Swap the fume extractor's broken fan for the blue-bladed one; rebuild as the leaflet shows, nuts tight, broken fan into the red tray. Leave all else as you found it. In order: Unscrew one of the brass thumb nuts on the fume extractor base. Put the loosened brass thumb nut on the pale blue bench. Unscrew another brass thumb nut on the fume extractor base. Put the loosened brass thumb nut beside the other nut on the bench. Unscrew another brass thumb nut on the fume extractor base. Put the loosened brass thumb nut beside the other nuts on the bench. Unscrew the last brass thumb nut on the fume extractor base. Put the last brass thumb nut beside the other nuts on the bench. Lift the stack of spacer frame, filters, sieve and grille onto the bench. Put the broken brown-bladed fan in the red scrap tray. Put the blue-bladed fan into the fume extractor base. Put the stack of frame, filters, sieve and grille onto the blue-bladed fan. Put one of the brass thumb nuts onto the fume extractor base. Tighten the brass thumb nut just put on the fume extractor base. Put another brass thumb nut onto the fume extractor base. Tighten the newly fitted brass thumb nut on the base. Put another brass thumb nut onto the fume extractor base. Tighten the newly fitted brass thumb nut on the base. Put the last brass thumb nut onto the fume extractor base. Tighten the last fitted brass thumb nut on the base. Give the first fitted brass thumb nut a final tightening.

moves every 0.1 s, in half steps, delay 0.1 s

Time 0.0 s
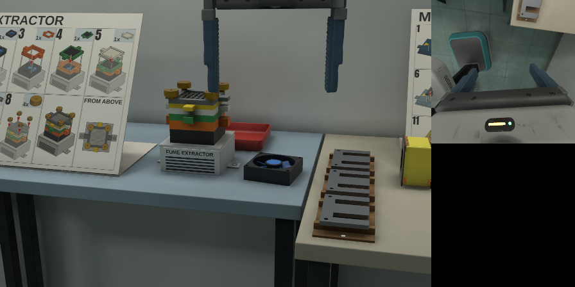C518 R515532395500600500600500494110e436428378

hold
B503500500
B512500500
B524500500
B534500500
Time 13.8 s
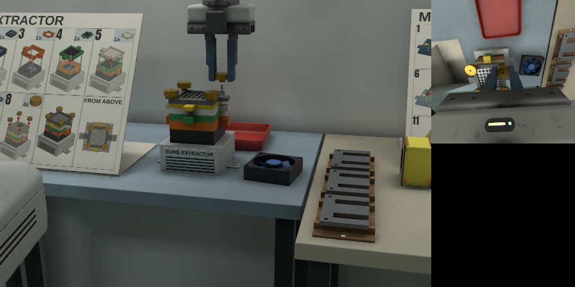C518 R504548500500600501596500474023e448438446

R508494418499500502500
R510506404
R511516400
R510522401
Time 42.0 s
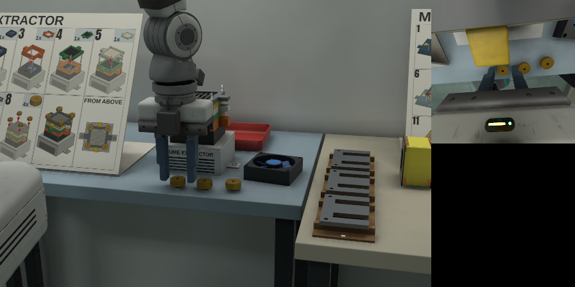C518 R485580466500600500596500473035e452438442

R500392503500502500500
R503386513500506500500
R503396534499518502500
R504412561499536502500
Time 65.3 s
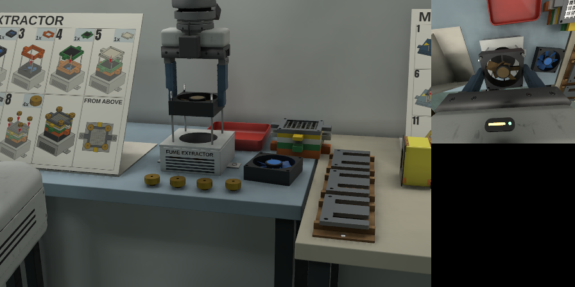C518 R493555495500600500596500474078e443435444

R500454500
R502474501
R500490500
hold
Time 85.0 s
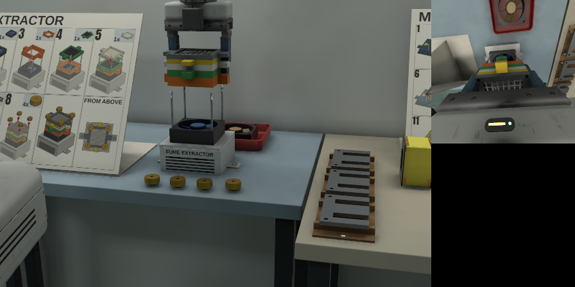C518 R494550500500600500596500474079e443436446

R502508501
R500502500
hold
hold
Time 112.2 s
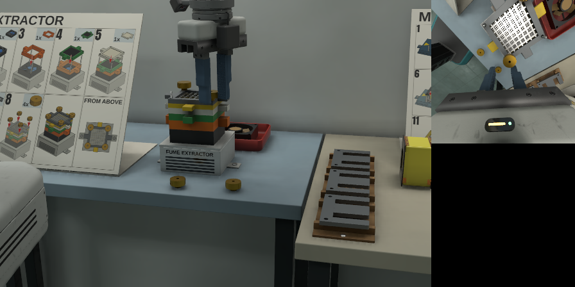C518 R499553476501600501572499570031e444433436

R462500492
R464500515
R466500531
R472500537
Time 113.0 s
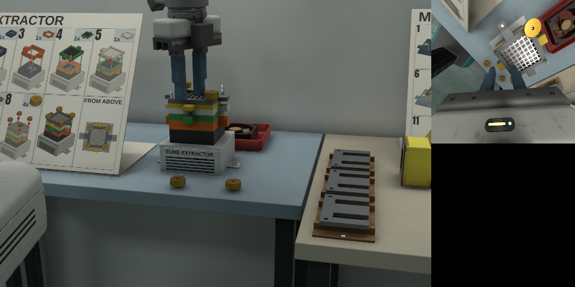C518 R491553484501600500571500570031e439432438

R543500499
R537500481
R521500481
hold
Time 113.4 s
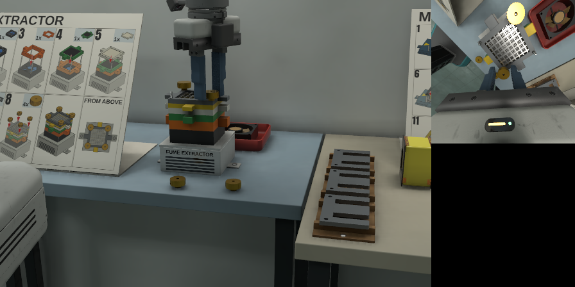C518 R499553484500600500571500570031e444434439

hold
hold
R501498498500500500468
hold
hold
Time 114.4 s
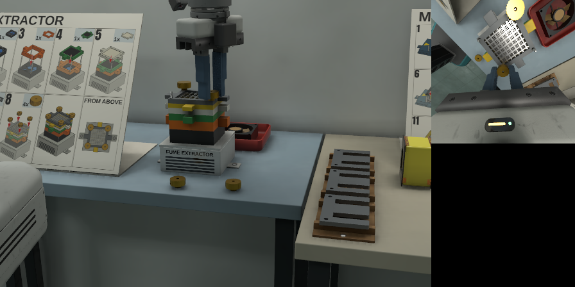C518 R499553483500600500571500570023e445434439

R500500500500582500500
R500500500500602500500
R500500500500606500500
R500500500502608501500
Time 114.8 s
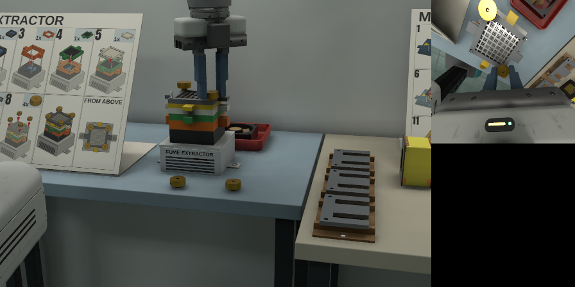C518 R499553483500600500595500530023e445434439

R500500500502608501500
R500500500500608500500
R500500500500606500500
R502500501501606498500
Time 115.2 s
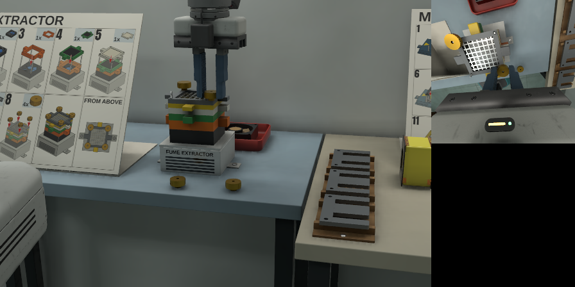C518 R499553483500600500589500455023e445434439

R502500501501608498500
R503500500501608498500
R503500500500608500500
R503500500500608500500
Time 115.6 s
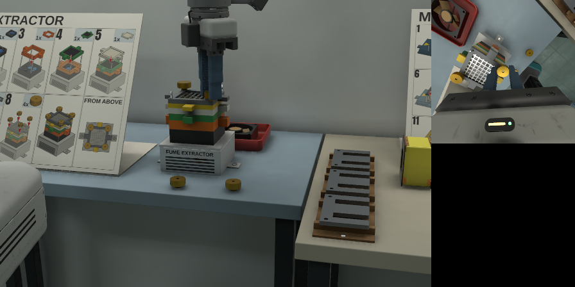C518 R499553484500600500533500406023e445434439

R501500498501608498500
R501500498501606498500
R501500498501606498500
R501500498500608500500
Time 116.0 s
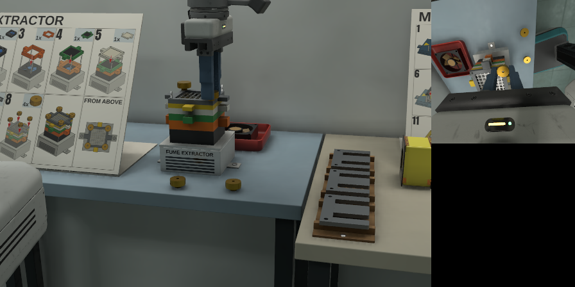C518 R499553484500600500459500409023e445434439

R501500498500610500500
R501500498500608500500
R501500498501608498500
R500500500501608498500
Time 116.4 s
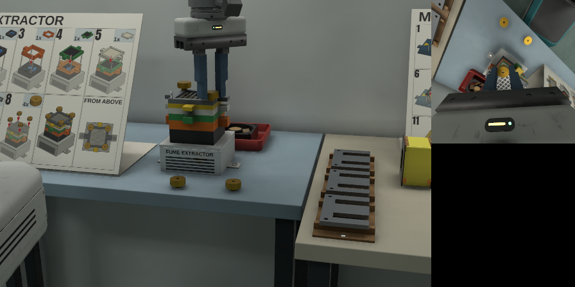C518 R499553484500600500407500462023e445434439

R500500500500610500500
R500500500500610500500
R500500500500602500500
R500500500501566498500
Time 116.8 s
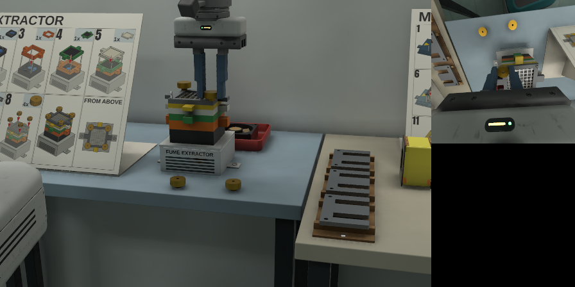C518 R499553484500600500407500537023e445434439

R500500500501528498500
R501500498500508500500
hold
hold
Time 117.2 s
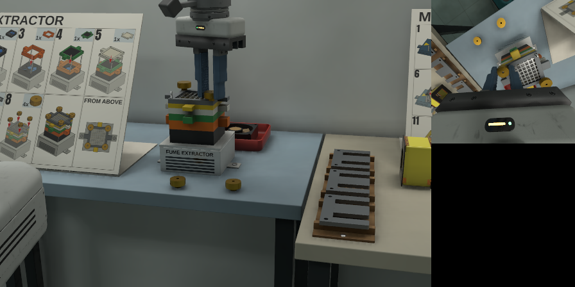C518 R499553484500600500421500561023e445434439

R501500498500502500513
hold
hold
hold
hold
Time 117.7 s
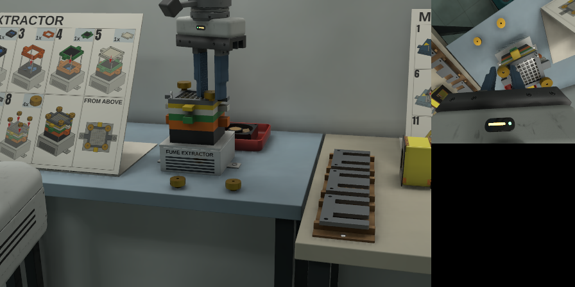C518 R499553483500600500421500562033e445434439

hold
R499496502500498500500
R498482499500488500500
R497468497500470500500
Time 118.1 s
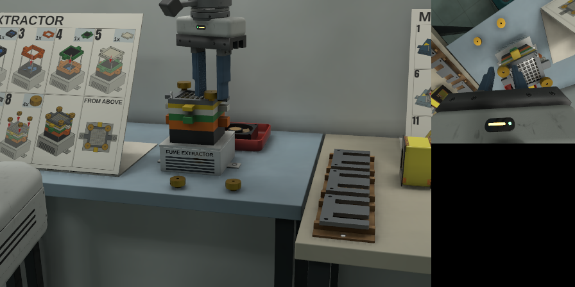C518 R499552483500600500420500559036e444434438

R490470487500438500500
R481482476500408500500
R473496464498392499500
R468506460498390499500
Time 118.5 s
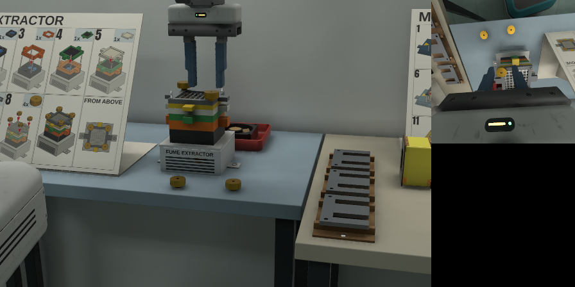C518 R496548480500600500401500516036e441432435

R468514460499390502500
R473520464499390502500
R476524469500390500500
R478526474500390500500
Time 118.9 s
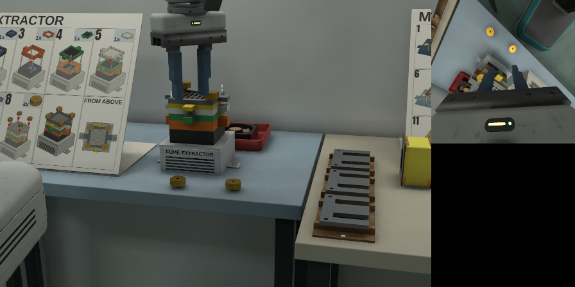C518 R490551472500600500419500441036e437429431

R481530476500390500500
R484536479499390502500
R486540483499390502500
R489544488500390500500
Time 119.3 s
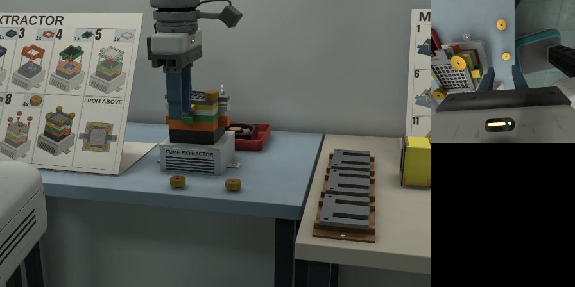C518 R486558468500600500484500401036e437429431

R494548492500390500500
R497552495498390499500
R500554497498390499500
R498554499500392500500
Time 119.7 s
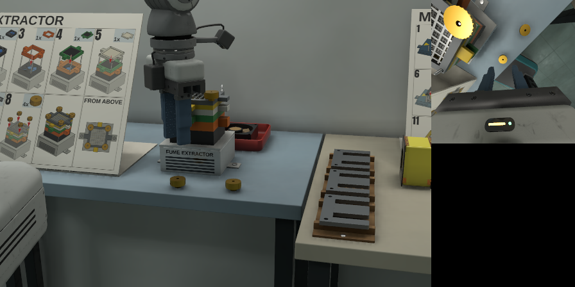C518 R485568466500600500559500419036e443432435

R498550499500402500500
R500542500500420500500
R500524500500452500500
hold
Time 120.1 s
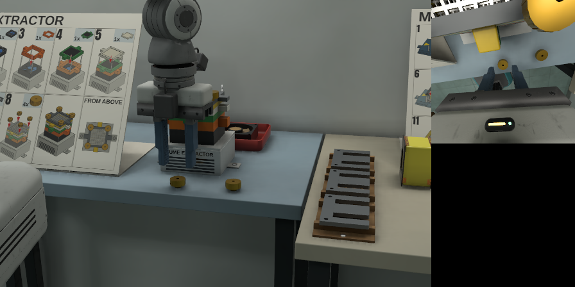C518 R485578466500600500596500473036e451437441

hold
hold
R500516500500500500500
R500532500
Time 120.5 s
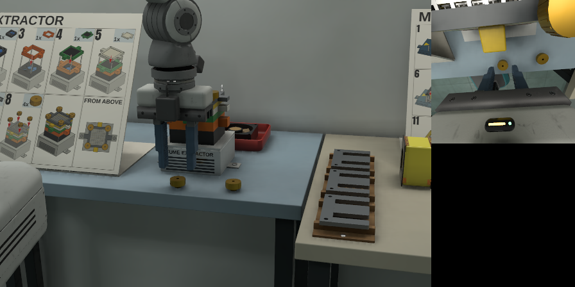C518 R485578466500600500596500473036e451437441

R500540500
R500534500
R498520499
R500508500
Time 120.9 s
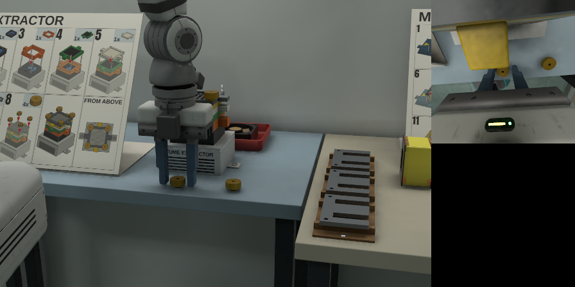C518 R485586466500600500596500474036e456441445

hold
R500500500500500500464
hold
hold
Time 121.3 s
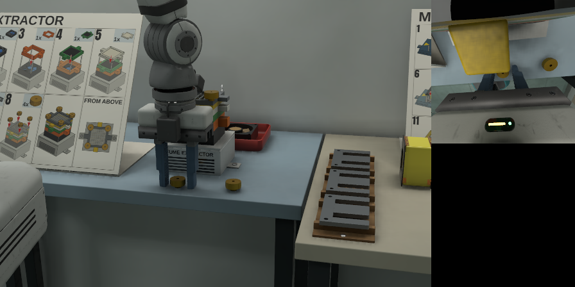C518 R485586466500600500596500474036e456442445

hold
hold
hold
R500496500
R500482500
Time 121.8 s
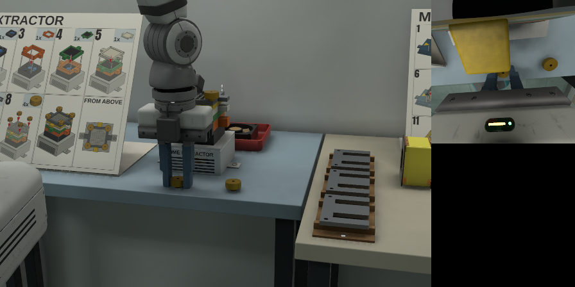C518 R485586466500600500596500474023e456442445

R500468500
R500460500
R500464500
R500478500
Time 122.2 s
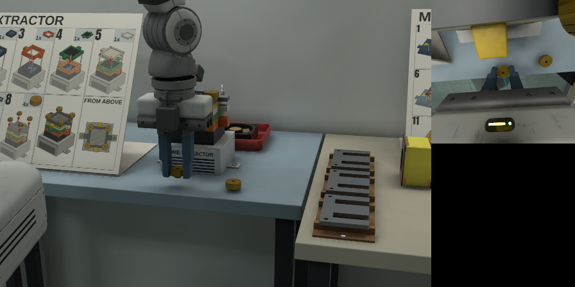C518 R485580466500600500596500474023e451438441

hold
hold
hold
R500478500500472500500
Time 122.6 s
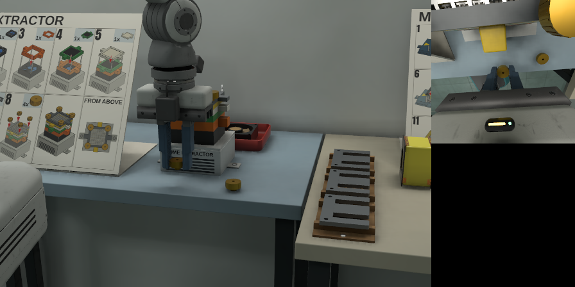C518 R485578466500600500596500474023e451437441

R500454503500440500500
R499434507500414500500
R498426512500398500500
R499426520500390500500
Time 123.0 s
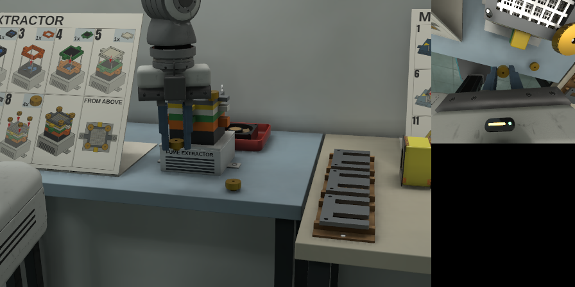C518 R485566467500600500596500528023e442432435

R497428529500388500500
R493436539498388499500
R493440549498388499500
R494446557500388500500
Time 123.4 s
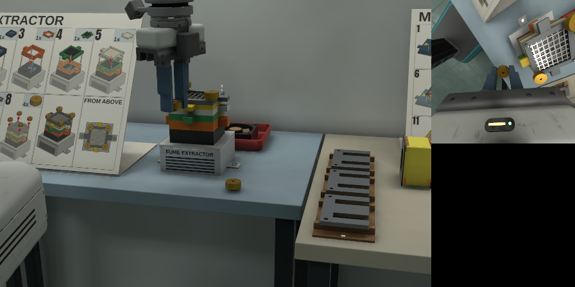C518 R484554473501600500555500584023e435429432

R493454562499388502500
R492472559499388502500
R492492550500392500500
R496516530502416501500
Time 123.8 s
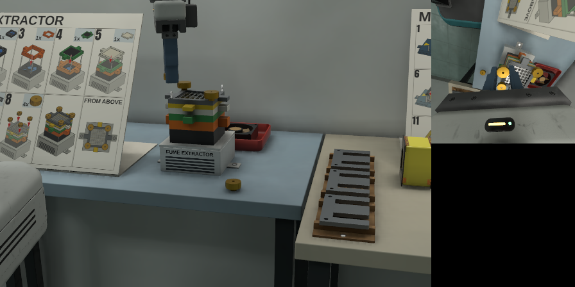C518 R482546485500600499478501598023e432429433

R498528512502442501500
R500528503500470500500
R500520500500490500500
R500510500
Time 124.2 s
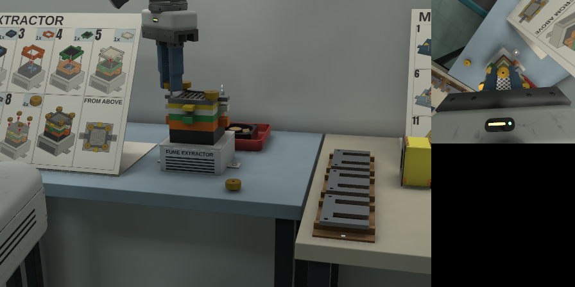C518 R482551488500600500445500583023e435431438

hold
hold
R500506500
R500512500500508500500
R500512500500546500500
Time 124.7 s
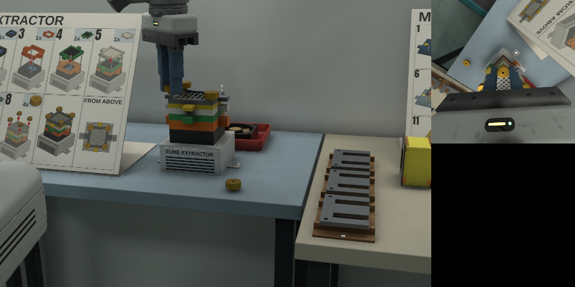C518 R482552488500600500445500583023e436431438

R498504499500588500500
R498502499500610500500
R498502499500616500500
R498502499501618498500
